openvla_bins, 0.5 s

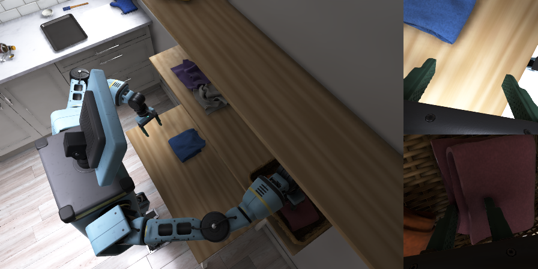R 354 276 1050, 24 66 72, 43 59 -68, 37. L -278 -31 1503, 30 69 65, -68 64 -36, 90. Base. Camera 2236, -1 -50 -87

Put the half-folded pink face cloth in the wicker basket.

128 128 129 124 130 127 54 128 128 128 128 128 128 209 128 128 128
